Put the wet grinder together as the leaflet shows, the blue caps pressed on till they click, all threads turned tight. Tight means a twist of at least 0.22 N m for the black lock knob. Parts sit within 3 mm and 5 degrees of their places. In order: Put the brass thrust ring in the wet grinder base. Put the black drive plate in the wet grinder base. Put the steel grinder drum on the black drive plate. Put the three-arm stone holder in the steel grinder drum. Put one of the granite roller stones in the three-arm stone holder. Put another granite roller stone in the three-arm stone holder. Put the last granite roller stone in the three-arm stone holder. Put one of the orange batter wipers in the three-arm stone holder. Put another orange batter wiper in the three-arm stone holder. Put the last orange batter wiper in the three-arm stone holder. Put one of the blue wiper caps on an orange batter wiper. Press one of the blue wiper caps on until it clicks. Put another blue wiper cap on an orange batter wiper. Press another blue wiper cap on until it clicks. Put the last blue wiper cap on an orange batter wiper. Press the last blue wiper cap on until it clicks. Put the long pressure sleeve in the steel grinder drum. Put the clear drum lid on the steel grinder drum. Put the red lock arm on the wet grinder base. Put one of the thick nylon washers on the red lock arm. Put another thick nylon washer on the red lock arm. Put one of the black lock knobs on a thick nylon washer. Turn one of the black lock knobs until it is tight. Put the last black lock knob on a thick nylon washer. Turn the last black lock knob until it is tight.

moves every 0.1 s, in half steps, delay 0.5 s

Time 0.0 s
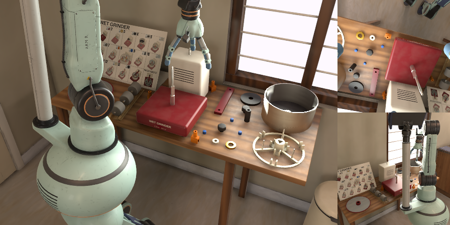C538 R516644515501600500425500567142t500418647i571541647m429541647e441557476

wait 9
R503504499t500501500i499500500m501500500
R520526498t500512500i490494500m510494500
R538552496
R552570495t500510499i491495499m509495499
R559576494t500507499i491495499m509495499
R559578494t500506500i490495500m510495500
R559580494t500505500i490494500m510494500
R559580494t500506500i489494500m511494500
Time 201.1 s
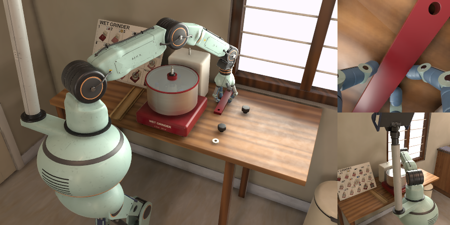C538 R562742590501600500409501542038t500469647i519516644m481516644e499635547

R500462500
R500432500i495492497m505491497
R500410500
R500398500i495491497
R500396500
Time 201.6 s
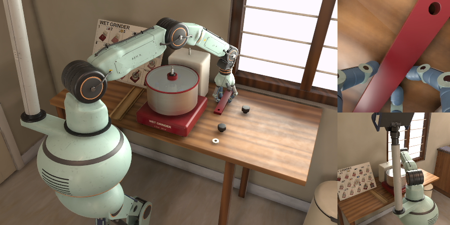C538 R562742590501600500409502542036t500469647i518516644m482516644e499635547

R496396500
R487396499
R477398497
R465402495
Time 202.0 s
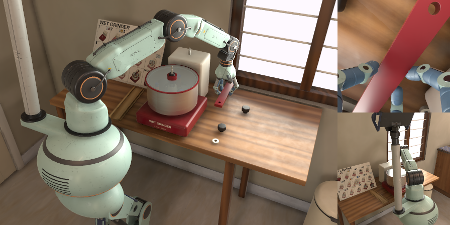C538 R562728590502600500409502542036t500469647i518516644m482516644e497625546

R453408494
R440414493499502502500
R429424493
R422432490500502500500
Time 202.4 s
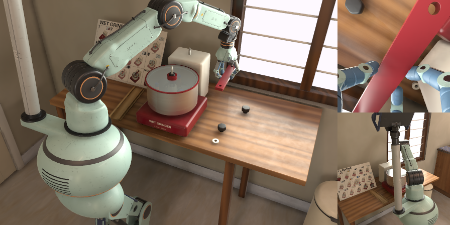C538 R561705590502600500409502542036t500469647i518516644m482516644e493611543

R417438488500502500500
R410446487
R406458488499502502500
R403470489
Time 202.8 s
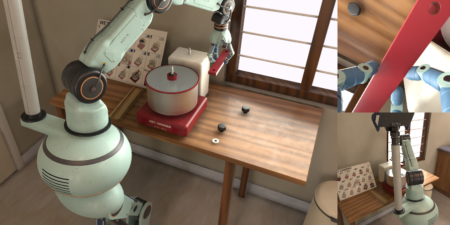C538 R551685589502600500409501542036t500469647i518516644m482516644e483595540

R406486488498502499500
R414500489
R440518493499502502500
R472530495
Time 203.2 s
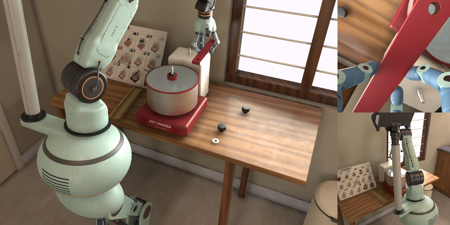C538 R533671586502600500410502543036t500469647i518516644m482516644e468579533

R492524499
hold
hold
hold
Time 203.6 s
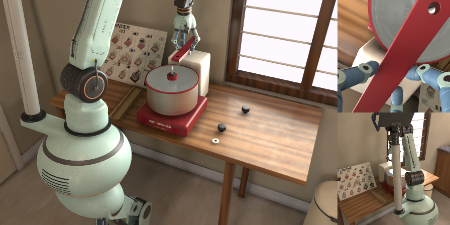C538 R510668584503600500411503545036t500469647i518516644m482516644e454568526

R502506501499500497500
R502512501499498497500
R502516501499498497500
R501518498
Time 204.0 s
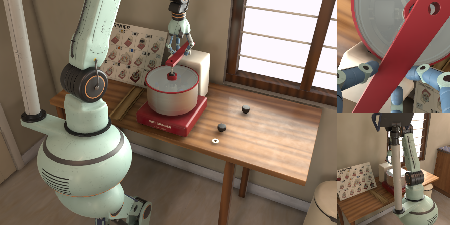C538 R508672583502600500411502545036t500469647i518516644m482516644e454569527

R500518500
R500520500
R500520500
R500522500
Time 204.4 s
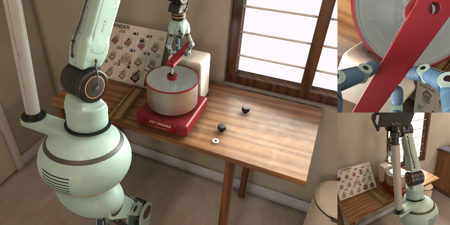C538 R509673583503600499411503545036t500469647i518516644m482516644e454569528

R500522500
R500522500
hold
R500504500m504490497
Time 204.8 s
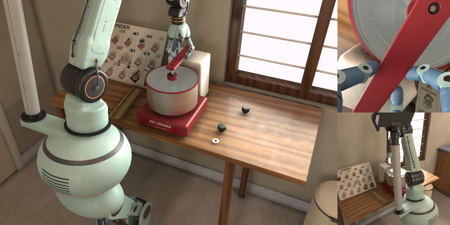C538 R509678583504600499410504544036t500469647i518516644m482516644e455570529

hold
hold
Rt500510497i496494498m504494498
Rt500504499i499498499m501498499
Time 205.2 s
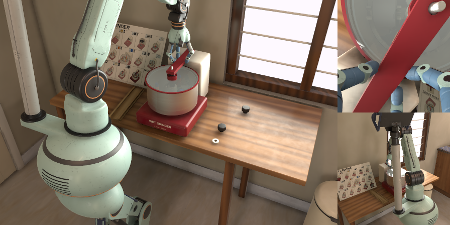C538 R509683583504600499411504544036t500469647i518516644m482516644e457572531

Rt500499500i501501500m499501500
Rt500497500i503501500m497501500
Rt500495499i505502500m495502500
Rt500490499i514504501m486505501
Rt500494500i513503502m487503502
Rm490502502
Rt500501500i505500501m495500501
Rt500501500m496500501
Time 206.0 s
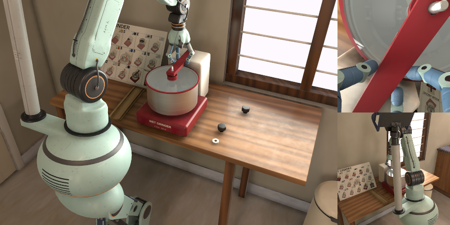C538 R509683583504600499411504544043t500465647i521517644m480517645e457572531

hold
R500502500m496500500
hold
R500498500
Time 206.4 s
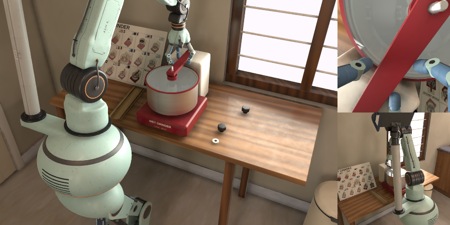C538 R509683583504600499411504544062t500459647i533520646m468520646e457572531

R500480500m497500501
R500462500m499500500
R500460500500500504500m501500500
R500468500501500507500
R502482501
Rm501500500
R500500500
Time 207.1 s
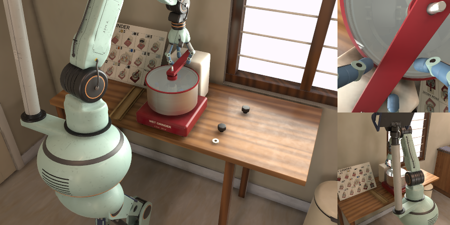C538 R509681583504600499411504544064t500460646i534520646m464520646e456571530

hold
hold
hold
Rt500498501i502501501m498501501
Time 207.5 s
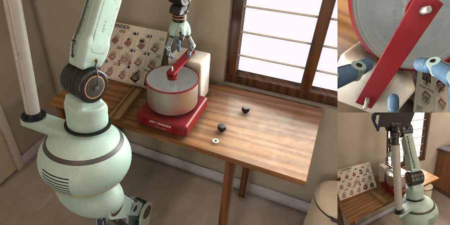C538 R509675583501600500410501545064t500460646i534520646m465520646e455570528

Rt500488503i511506503m490506503
Rt500475503i524514503m477514503
Rt500465500i531518500m470518500
Rt500473498i526515497m474515497
Rt500483497
Rt500491498
hold
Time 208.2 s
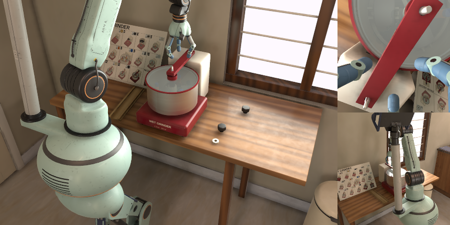C538 R509675583501600500410501545071t500456648i537521647m462522648e455570528

Rt500500499
R502484494t500513500i490494500m510494500
R508454486t500513500i489494500
R520444463500502500500t500511500i490494500m509495500
